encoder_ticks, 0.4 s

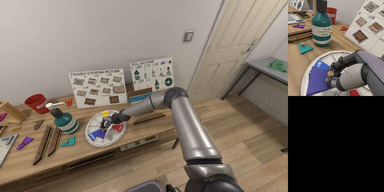R joints 99 17 47 90 -13 0 -11, 491 130 105, -30 57 -76, 91 42 -5, 8, tips 12 28 105, 21 48 106, 5 49 105, -8 32 49. Torso joints 805. Base. Camera 129 -25 700, 67 -21 -71, -30 -95 0
3169,2237,2588,3076,1905,2048,1928,8,12,28,105,21,48,106,5,49,105,-8,32,49,805,0,0,2048

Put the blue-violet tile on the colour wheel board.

3107,2247,2651,2999,1858,1925,1872,0,14,36,103,20,44,105,5,48,104,-8,32,50,805,0,0,2048
